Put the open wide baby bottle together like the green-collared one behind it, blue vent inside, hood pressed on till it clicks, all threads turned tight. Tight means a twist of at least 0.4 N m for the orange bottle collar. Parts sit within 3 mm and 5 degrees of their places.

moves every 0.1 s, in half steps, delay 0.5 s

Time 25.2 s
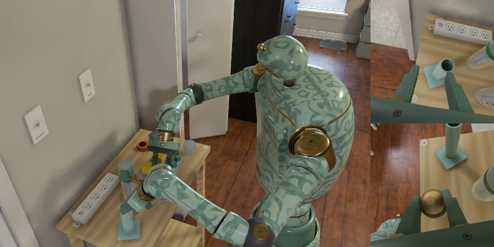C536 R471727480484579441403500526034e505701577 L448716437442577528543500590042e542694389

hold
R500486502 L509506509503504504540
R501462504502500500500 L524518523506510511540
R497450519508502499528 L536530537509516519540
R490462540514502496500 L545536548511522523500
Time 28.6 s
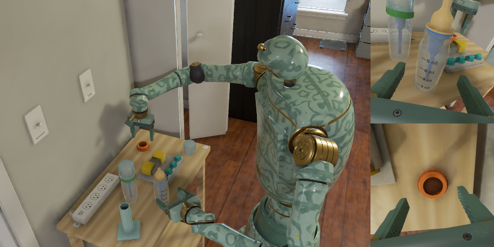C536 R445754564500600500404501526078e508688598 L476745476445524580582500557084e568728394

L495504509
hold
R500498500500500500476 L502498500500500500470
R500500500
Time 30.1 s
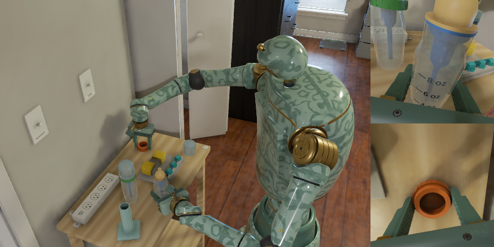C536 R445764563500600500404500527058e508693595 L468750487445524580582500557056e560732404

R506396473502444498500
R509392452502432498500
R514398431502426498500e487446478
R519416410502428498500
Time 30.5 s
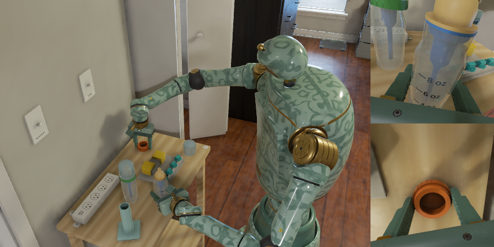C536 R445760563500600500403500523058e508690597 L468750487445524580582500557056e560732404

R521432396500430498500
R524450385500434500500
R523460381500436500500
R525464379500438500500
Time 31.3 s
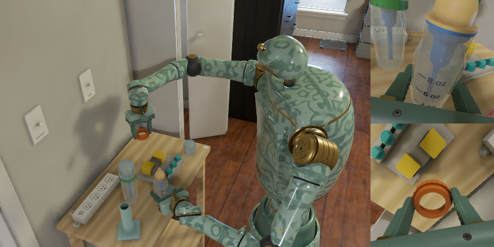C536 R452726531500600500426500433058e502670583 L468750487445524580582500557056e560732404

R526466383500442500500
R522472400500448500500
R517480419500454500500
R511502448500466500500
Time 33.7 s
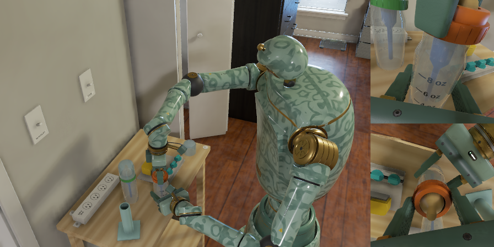C536 R473732480500600500510500400058e502672547 L468750487445524580582500557057e560732404

hold
hold
R500506502500546500500
R500506502498592502500
R500506502498616502500e500522500
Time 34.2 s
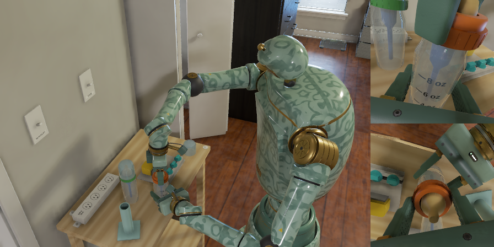C536 R473732481500600499510499401058e502672547 L468750487445524580582500557056e560732404

R500504500498616500500
R500504500498616500500
R502504500498616500500
R502504500496618503500
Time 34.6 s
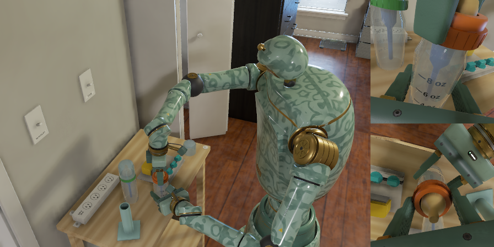C536 R473732481500600500489500401058e502673547 L468750487445524580582500557056e560732404

R502504500496618503500e500526502
R502504500496618501500
R502504500496616501500
R502504500496616503500
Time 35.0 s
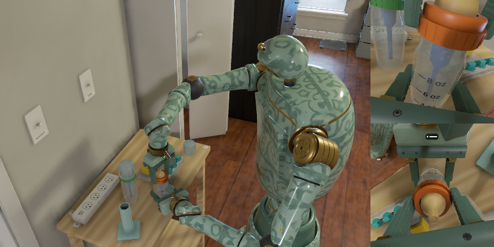C536 R473732481500600500414500450058e502676546 L468750487445524580582500557056e560731404

R502504500496618503500
R502504500496618503500 L500500498502500498500
R502504500496618503500e500506502
R502502500496618503500
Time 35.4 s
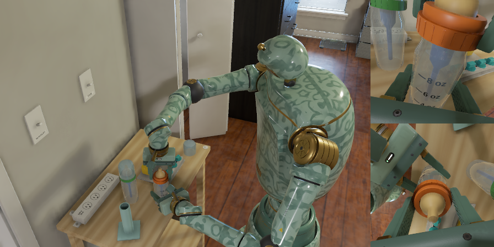C536 R473732481500600501402500520058e502680546 L468750487445524580582501557056e560732404

R502502500496616503500e498502502
R502502500496616503500e498500502
R502502500496618503500
R502502500496616503500e498502502
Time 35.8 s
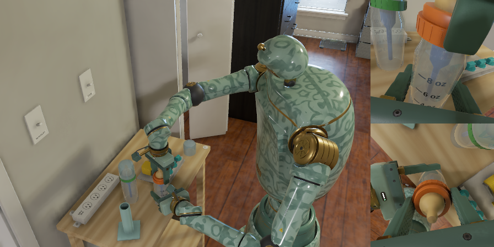C536 R473732481500600500459500591058e503682546 L469750487445524580582501557056e560732404

R502502498496616503500
R500502498496618503500e500502502
R500502498496618503500e500500502
R500502500496618503500
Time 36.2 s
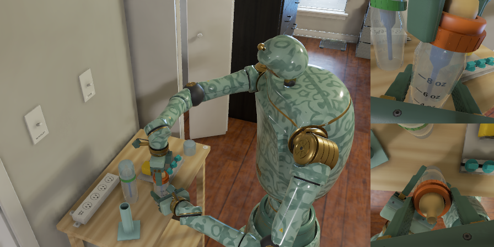C536 R473732481500600500540500592058e503682546 L469750487445524580582501557056e561732404

R500500500496616503500e499502504
R500500500496616503500
R500500500499608504513
R500500500498570502500
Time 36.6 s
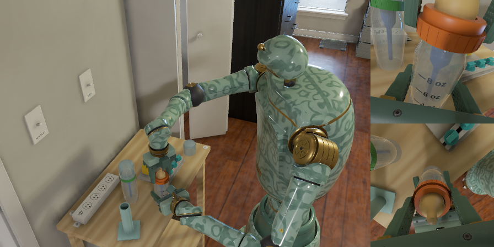C536 R473732481501600501591499542058e503682546 L469750486445524580582501557056e560732404

R500500500498528502500
hold
hold
hold
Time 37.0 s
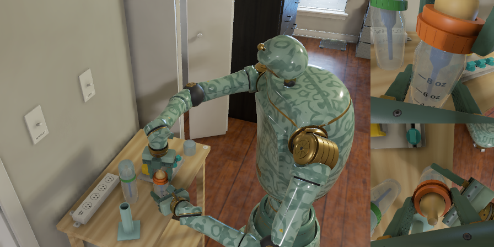C536 R473732481501600500588499453069e503684546 L468750486445524580582500557056e560732404

R502500500502454500500
R502498500502408500500
R500498500502386500500
R500498500502384498500
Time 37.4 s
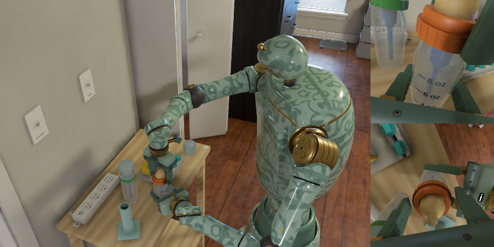C536 R473733481500600500582500442071e503684546 L468750486445524580582500557056e560732404

R500498500504384497500
R500498500504384499500
R500498500502384500500
R500500502502386498500
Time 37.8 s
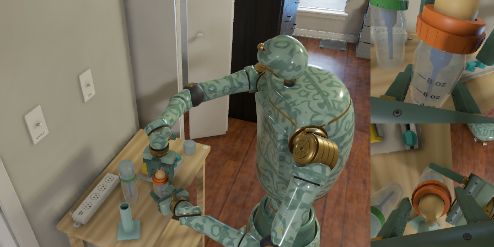C536 R473733481500600500600500491071e502682547 L468750486445524580582500557056e560732404

R500500502502386498500
R500498500502386500500
R500498500502384500500
R500500500502384500500
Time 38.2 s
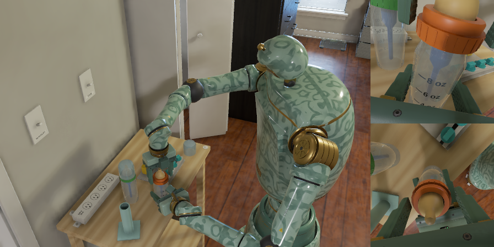C536 R473732481500600500573500569071e502677547 L468750486445524580582500557056e560732404

R500498500502386500500
R500498500504384499500
R500498500504384499500e502494498
R500500500502384498500
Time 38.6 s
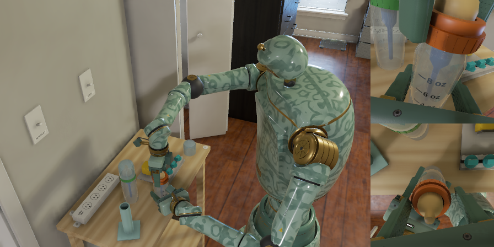C536 R473733481500600500488500599071e502673547 L468750486445524580582500557056e560732404

R500500502502386498500
R500498502502386500500
R502498500504384499500
R500498500504386499500
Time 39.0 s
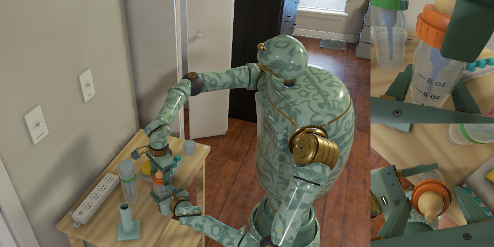C536 R473733481500600500418500558071e502670546 L468750486445524580582500557056e560732404

R500500500502386498500
R500498500502386498500
R500498500504384499500
R500498500502392500500
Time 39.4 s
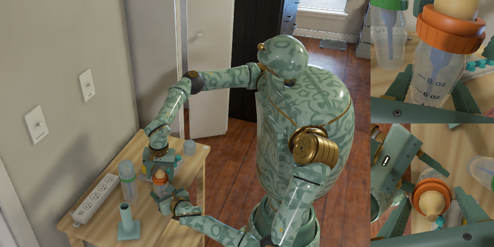C536 R473733481500600500401500489071e502668546 L468750486445524580582500557056e560731404

R500500500502430500500
hold
R502500500500496500500
R502498500500500500484
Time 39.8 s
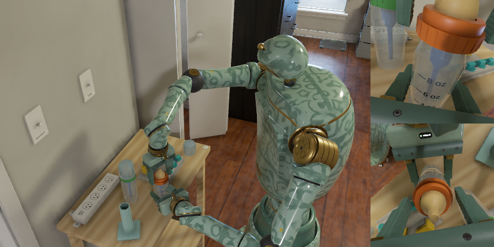C536 R473732481500600500441500419071e503666546 L468750486445524580582500557056e560731404

hold
hold
R500500502
R500500502500504500500
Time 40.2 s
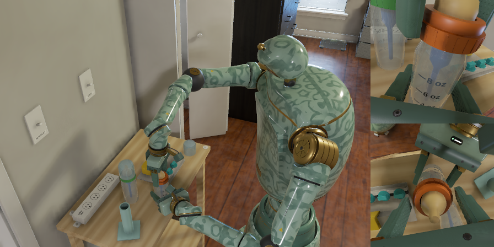C536 R473733481500600500469500405071e503665546 L468750486445524580582500557056e560731404

R500502502500516500495
R500504500500536500500
R500504500498568500500
R502504500498598500500e499514504
R502504500496614501500
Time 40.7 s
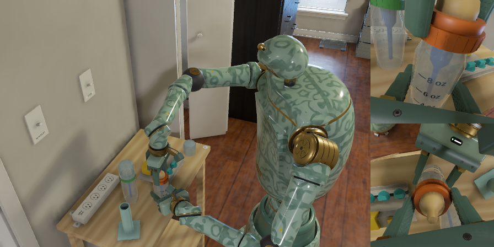C536 R473733481500600500469500405058e503665546 L468750487445524580582500557056e560731404

R500504500496616503500
R500504500496618503500
R500504500496618503500
R500504500496616503500
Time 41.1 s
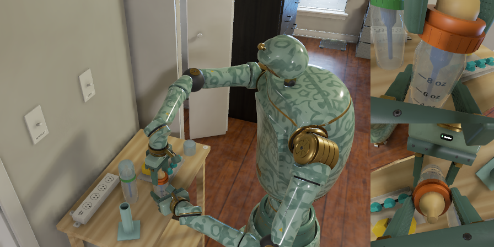C536 R473733481500600500430500428058e503666545 L468750487445524580582500557056e560731404

R500504500496618503500
R500504500497616505500e497520507
R500504500499616504500
R500504500498616502500
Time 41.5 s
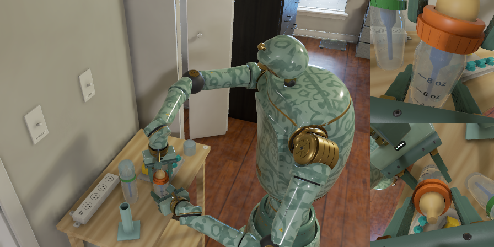C536 R473733481501600501400501492058e503668546 L468750487445524580582501557056e560732404

R500504500498618502500
R500502502498620502500
R500502502498618502500
R500502500498616502500
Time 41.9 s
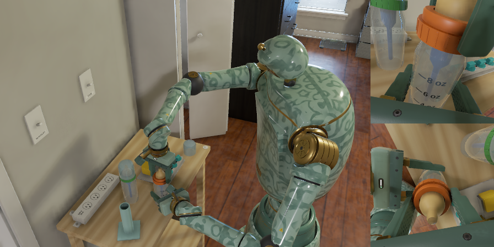C536 R473733480501600500435501576058e502671547 L468750486445524580582500557056e560732404

R502502500498618502500
R502502500498616500500e500524500
R502502500496616501500
R502502500496616501500
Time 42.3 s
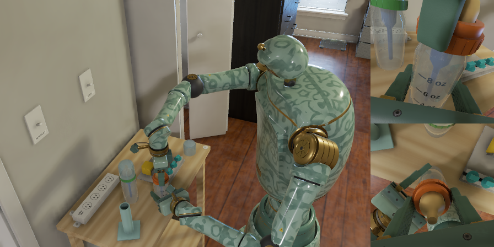C536 R473733481500600500513500599058e502674547 L468750486445524580582500557056e560731404

R502502500496608503500
R502502500498570502500
R500500500500532500500
hold
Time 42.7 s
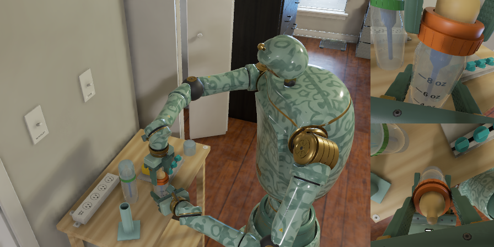C536 R473733481500600500582500557058e502678547 L468750487445524580582500557056e560732404

hold
R502500500498504500518
hold
hold
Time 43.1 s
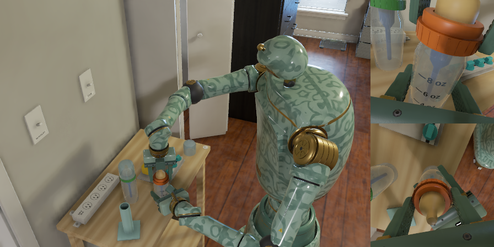C536 R473733481500600500599500511058e502680547 L469750487447524581584500555056e560732404

R500500500
R500496500
R500472500
R502446502500496502500
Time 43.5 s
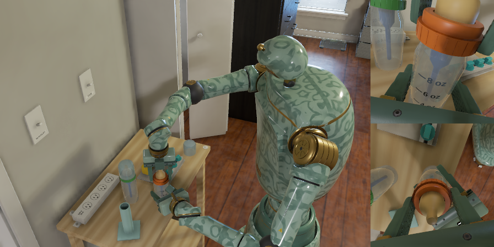C536 R473733481500600500599500510075e502680547 L468750486446524580583500556056e560732404

R505426507496478503500
R509424517493458505503
R516444542491444507500
R528472567489436510500
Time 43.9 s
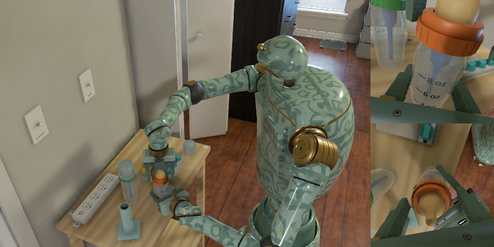C536 R473733481500600500600500509076e502679547 L468750486445524580582500557056e560732404

R537494592489428510500
R544504607490422514500
R547510613492420515500e523526646
R547510615492420517500e539522646
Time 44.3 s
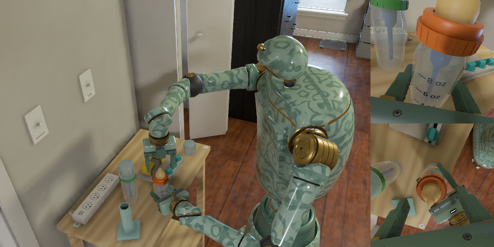C536 R474717485497600495594505534079e500671555 L468750486445524580582500557056e560732404

R547510616493422521500e557516645
R547508616493422523500
R549508614496424527500
R547512615498424529500
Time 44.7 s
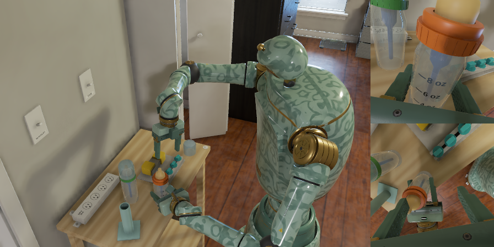C536 R481717502492598485568517572079e502674584 L468750486445524580582500557056e560732404

R547520613499420533500
R543532605497416537500
R535556586500414542500
R526578565501416546500
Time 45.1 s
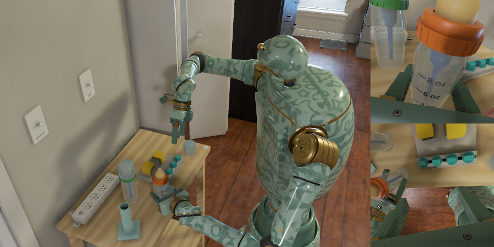C536 R490718526487595473515529594079e516676614 L468750486445524580582500557056e560731404

R516594538502424544500
R509596517502436540500
R503584504502454530500
R502562502503472520500
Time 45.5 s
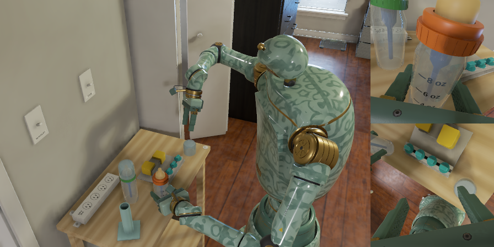C536 R499723549481590461454527585079e544678636 L468750486445524580582500557056e560731404

R500532500501488510500
R500510500
hold
hold
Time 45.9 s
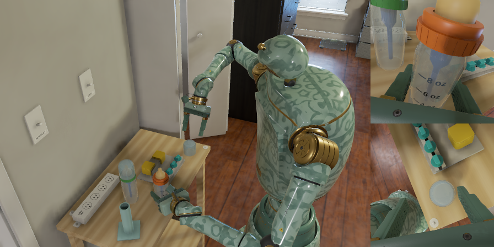C536 R502744555477584450412504547079e554680640 L468750486445524580582500557056e560731404

R500474500
R498454498
R490460499
R482482501
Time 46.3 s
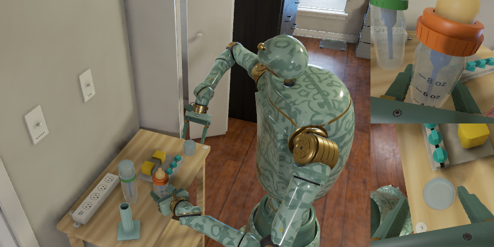C536 R502749555476583450410500543079e554681640 L468750486445524580582500557056e560731404

R486518500
R493548497
R497564492
R497566490
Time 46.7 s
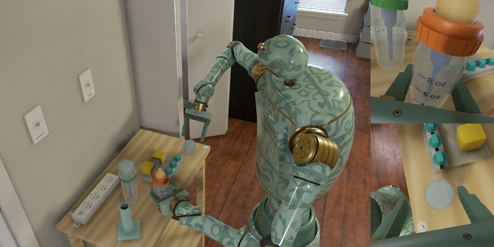C536 R502743555476583450410500543079e555680641 L468750486445524580582500557056e560732404

R496560488
R497550490e476518487
R497530494
hold
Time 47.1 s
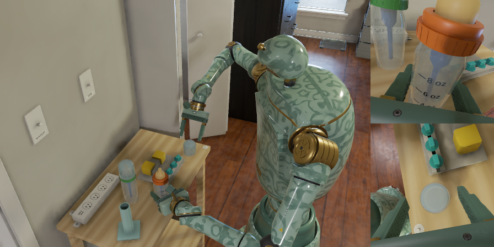C536 R499748555476583450410500543079e551683639 L468750486445524580582500557056e560731404

hold
R502498502500500500477
hold
hold
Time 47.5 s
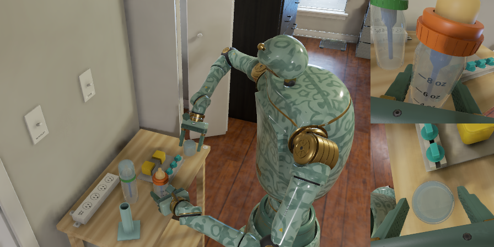C536 R498760553476583449410500543079e547687637 L468750486445524580582500557056e560732404

R500500500500500500497
hold
hold
hold
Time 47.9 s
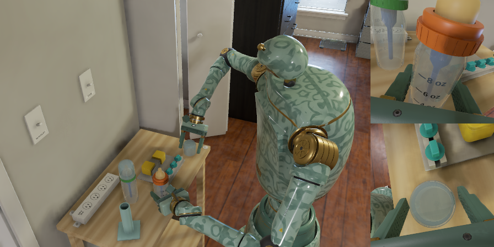C536 R498760553476583449410500543058e547687637 L468750486445524580582500557056e560732404

hold
R500472500
R500442500
R498412498500502500500
R497398496500504500500
R497388492500506500500
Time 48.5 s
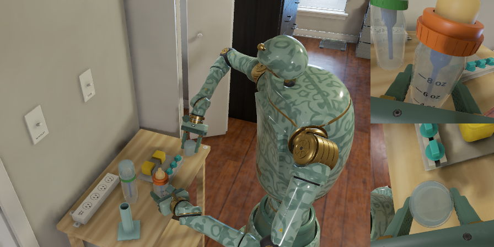C536 R498760553476583449410500543056e547687637 L468750486445524580582500557056e560732404

R494390485
R488392471500504500500
R484396458500504500500
R478408443500506500500e431484468
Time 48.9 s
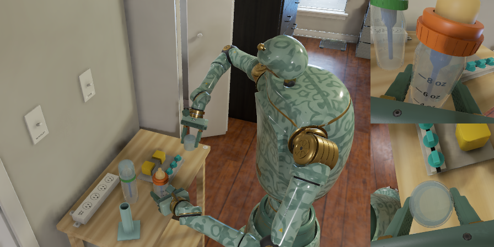C536 R498747553475583450410500544056e550682639 L468750486445524580582500557056e560732404

R471420427498506500500e415480454
R467436414498506500500
R464452406500506500500
R461468399
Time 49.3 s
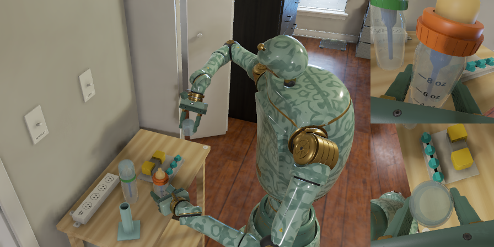C536 R496725549474583451412499547056e546678637 L468750486445524580582500557056e560732404

R459480395500504502500
R461490397500504502500
R461496395498504502500
R459500395498504500500
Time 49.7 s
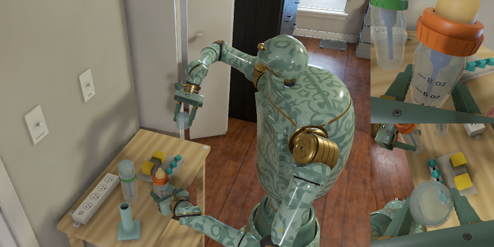C536 R490709533472583452414500550056e527674625 L468750486445524580582500557056e560732404

R459502395498504502500
R459506397500504502500
R461512400500504502500
R466536418498506502500
